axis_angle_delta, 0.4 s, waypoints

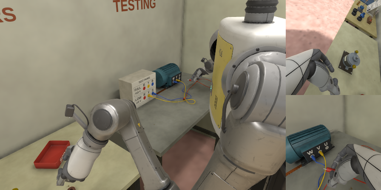R 160 -845 80, 61 18 -77, 13 -98 -13, 0, tips 18 39 122, 20 61 123, 7 49 68, -11 47 60. L 542 186 225, 72 -39 -57, 1 -82 58, 9, tips 17 -33 122, 18 -69 123, 7 -47 80, -11 -44 71. Base. Camera 216 548 649, 20 -87 -45, -98 -20 -4

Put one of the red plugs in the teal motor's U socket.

right position: 0.9 -6.2 -0.3; rotation: 0.15 0.06 -0.99 28.1; thumb: 0.1 1.4 -0.5; index: 0.1 -1.3 -0.7; middle: 0.0 0.0 0.0; ring: 0.0 -0.1 0.0
left position: 0.0 0.0 0.0; gripper: 1.0; thumb: 0.0 0.0 0.0; index: -0.1 0.0 0.0; middle: 0.0 0.0 0.0; ring: 0.0 0.0 0.0
base: 0.0 0.0 0.0
